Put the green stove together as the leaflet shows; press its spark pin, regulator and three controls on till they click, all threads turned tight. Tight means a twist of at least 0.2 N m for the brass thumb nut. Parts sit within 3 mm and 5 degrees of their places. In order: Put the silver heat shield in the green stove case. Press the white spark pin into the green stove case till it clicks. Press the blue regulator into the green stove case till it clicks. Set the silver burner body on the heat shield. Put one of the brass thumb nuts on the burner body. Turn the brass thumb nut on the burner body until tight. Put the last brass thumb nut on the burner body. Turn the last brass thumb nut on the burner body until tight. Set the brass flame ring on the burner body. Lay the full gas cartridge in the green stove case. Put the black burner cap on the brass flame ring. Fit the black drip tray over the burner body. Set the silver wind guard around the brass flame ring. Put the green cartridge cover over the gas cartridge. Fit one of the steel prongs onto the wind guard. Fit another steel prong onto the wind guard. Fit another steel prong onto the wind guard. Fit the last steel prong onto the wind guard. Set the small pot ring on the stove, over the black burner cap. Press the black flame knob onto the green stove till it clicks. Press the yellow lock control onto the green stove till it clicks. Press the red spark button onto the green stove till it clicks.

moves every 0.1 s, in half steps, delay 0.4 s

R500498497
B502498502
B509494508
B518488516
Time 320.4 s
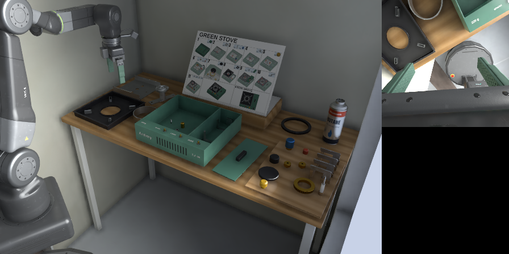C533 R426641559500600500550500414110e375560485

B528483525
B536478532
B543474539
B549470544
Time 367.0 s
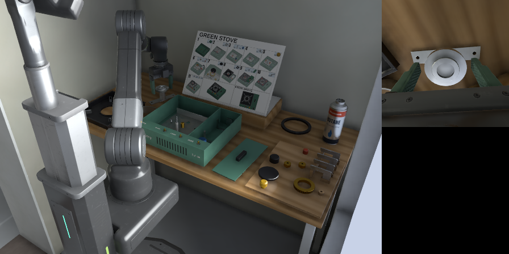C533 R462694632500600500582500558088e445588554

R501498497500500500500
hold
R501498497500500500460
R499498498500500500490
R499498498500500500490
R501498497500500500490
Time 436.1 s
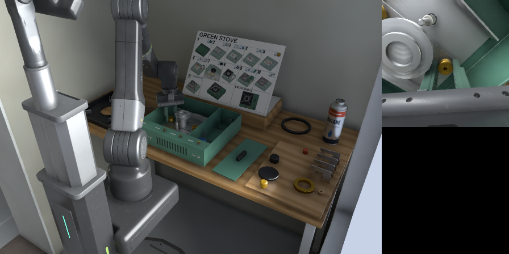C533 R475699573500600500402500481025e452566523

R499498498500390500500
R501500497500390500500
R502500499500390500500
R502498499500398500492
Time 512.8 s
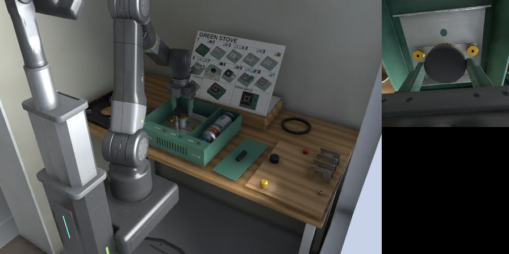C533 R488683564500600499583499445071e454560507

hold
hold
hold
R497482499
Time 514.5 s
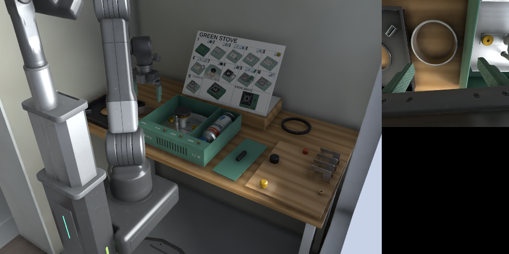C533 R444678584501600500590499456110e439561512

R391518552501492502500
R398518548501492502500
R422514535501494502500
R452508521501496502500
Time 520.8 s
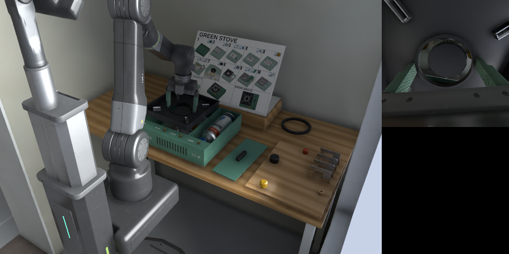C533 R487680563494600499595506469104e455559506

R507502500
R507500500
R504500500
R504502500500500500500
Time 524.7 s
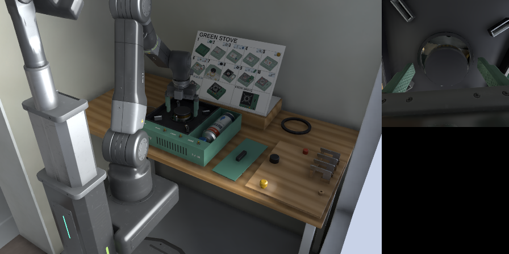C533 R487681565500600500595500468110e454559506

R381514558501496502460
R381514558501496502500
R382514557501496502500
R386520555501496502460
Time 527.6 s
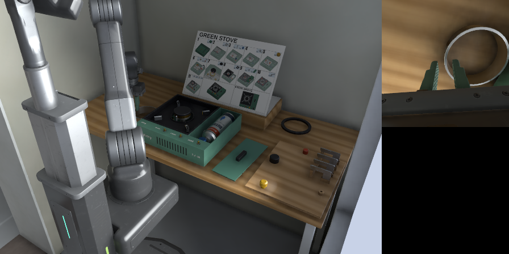C533 R432698591500600500597500475024e431570530

hold
R500498500501500502476
hold
R501498497
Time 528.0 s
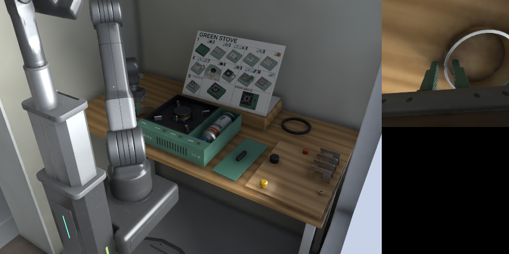C533 R432702591500600500597500475024e431572533

hold
hold
R502498499
hold
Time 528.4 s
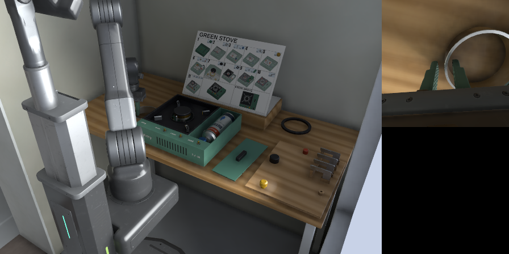C533 R432702591500600500597500475005e431572532

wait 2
R501482497
R501458497
R501424497
R503398498
R508384495
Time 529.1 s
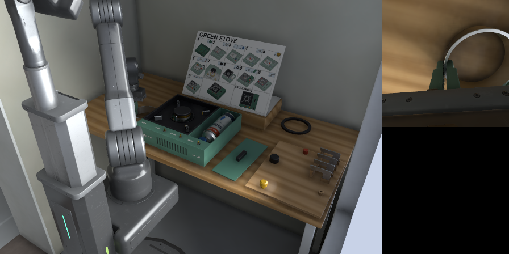C533 R432702591500600500597500475004e431571532

R522388486
R556422469500504500500
R590460451
R606484443498504501500
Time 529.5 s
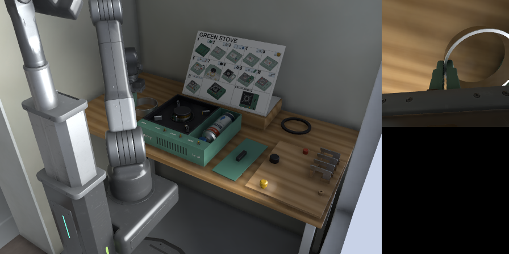C533 R433685591499600501597501475004e434564519

R609490441499506498500
R610494438499506498500
R606500440499504498500
R588528452499504498500
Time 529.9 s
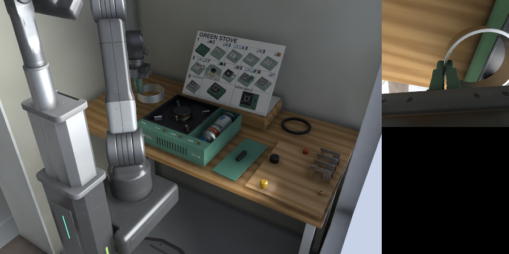C533 R446671584499600501596501473004e442559506

R563556465
R535562480
R513548494
R502524499
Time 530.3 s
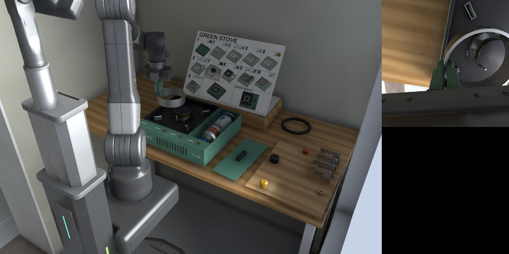C533 R469670571499600500595501469004e448557501

hold
hold
R499500498
hold
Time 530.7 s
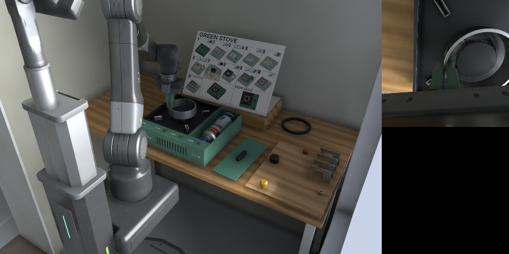C533 R475682568499600500595501469004e450559507

R499504498502502499500
R499506498
R499508498
R499508498
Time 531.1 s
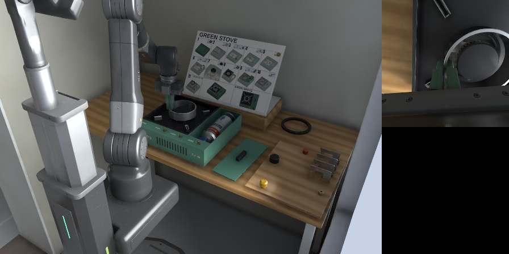C533 R475682568499600500595501469004e450559507

R501508497
R502508499
R500508500
R499508498
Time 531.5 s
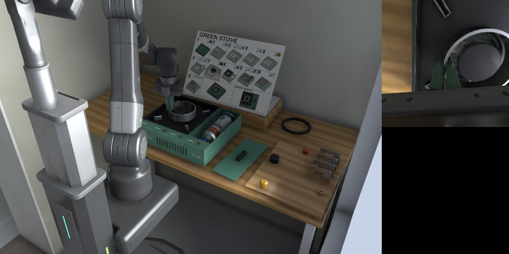C533 R475684568500600500595500468004e450560508

hold
hold
hold
R500500500500500500510
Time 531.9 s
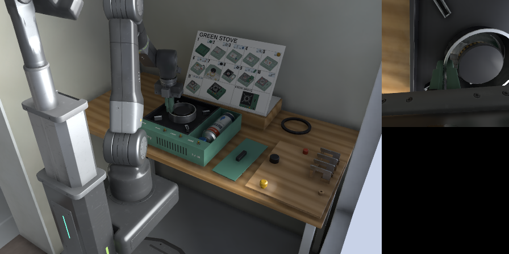C533 R475686568500600500595500468004e450560509

R500500500500500500509
hold
hold
hold
hold
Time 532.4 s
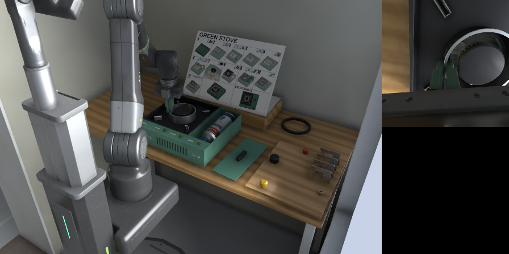C533 R475686568500600500595500468004e450560510

hold
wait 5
R499500498
hold
hold
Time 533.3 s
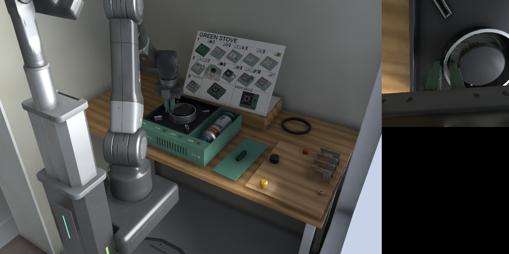C533 R475686568500600500595500468013e450560510

hold
R499482498
R499460498
R501426497
R509406492500500500523
R538426467500504500500
R570464442500510500500
R589496427500512500500
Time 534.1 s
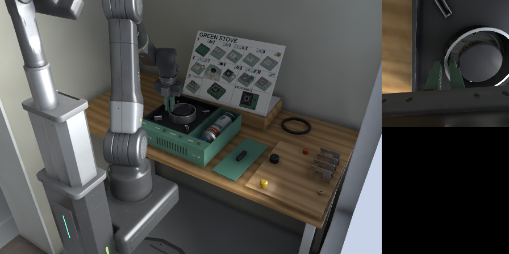C533 R475681568500600500595500468013e449558503

R593512423500512500500
R595520422500512500500
R595522422499512498500
R595522422499514498500
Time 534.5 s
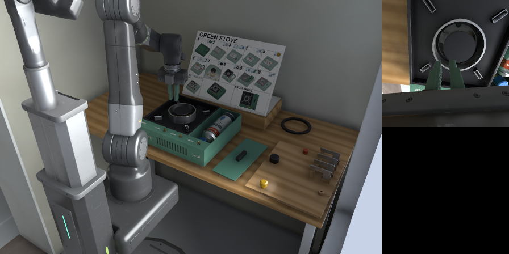C533 R485668560500600501593500464017e450556492

R595522422499514498500
R596522420499512498500
R596522420499512498500
R595520422499512498500
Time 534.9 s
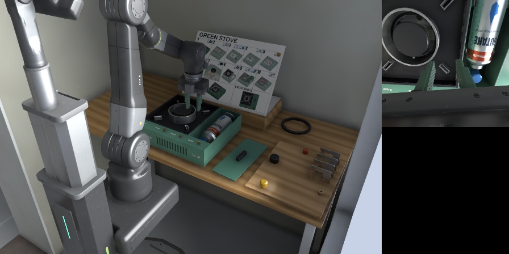C533 R505672544499600501590501455036e455556491

R595522422499512498500
R591526424499512498500
R582530432499512498500
R555534456
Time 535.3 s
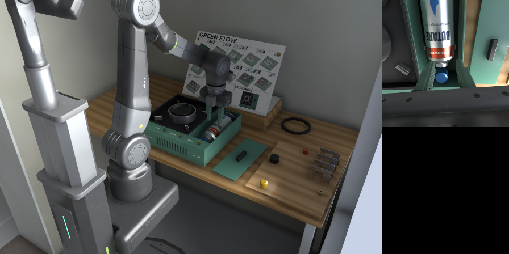C533 R525676527499600501585501447036e465558492

R527536479497504499500
R507522493
R501508497499500498500
hold
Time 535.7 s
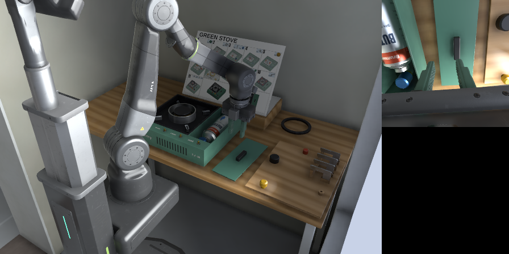C533 R543681512499600501580501440036e478561493

hold
hold
hold
hold
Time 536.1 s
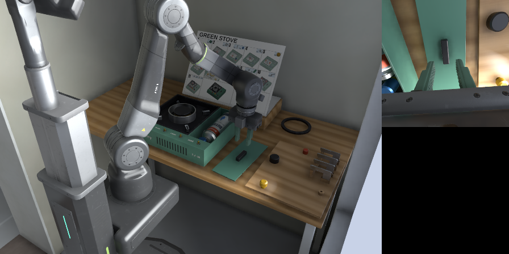C533 R545686511500600500580500439036e481562494

R497498502
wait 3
R498522501
R498546501
R500560500
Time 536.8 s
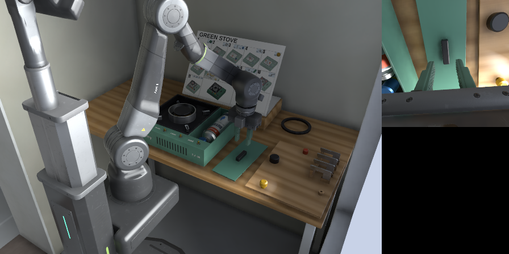C533 R545685511500600500580500440036e480562494

R499562498
R497556499
R497544499
R497524499
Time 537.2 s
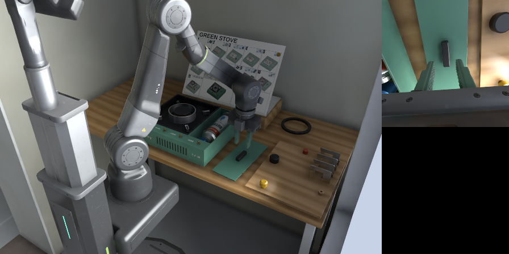C533 R545692511500600500580500440036e486565497

hold
hold
R500498500500500500464
hold
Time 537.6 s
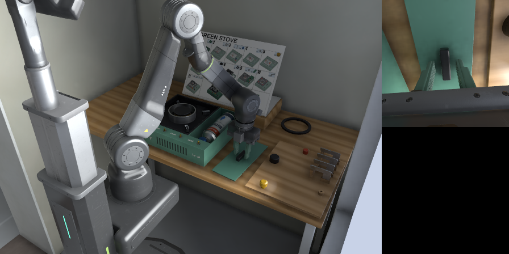C533 R545702511500600500580500440036e492568501

hold
R497498499
hold
hold
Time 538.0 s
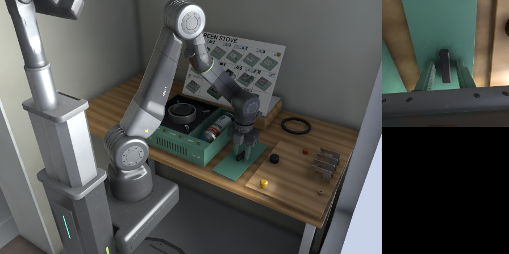C533 R545703511500600500580500440036e492569501

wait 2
R497478499
R498454501
R494420506
R487394513
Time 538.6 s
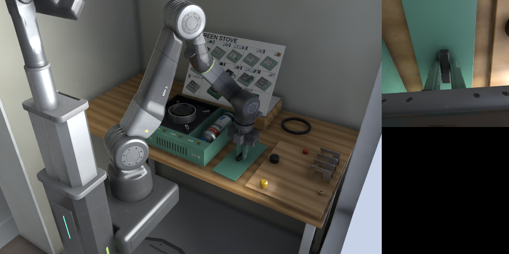C533 R545703511500600500580500440015e492569501

R473384531501498502500
R458396553501496506500
R440430578503494508500
R426464593503494508500
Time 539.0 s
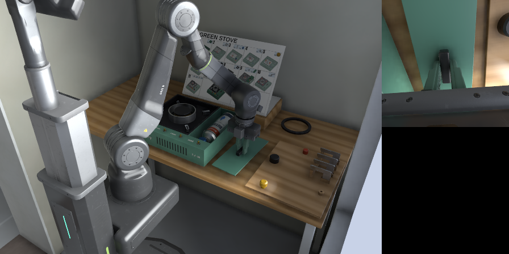C533 R544691512500600500580500439015e481563496

R422496598503494508500
R427518591503494508500
R451534561
R476538529502498503500
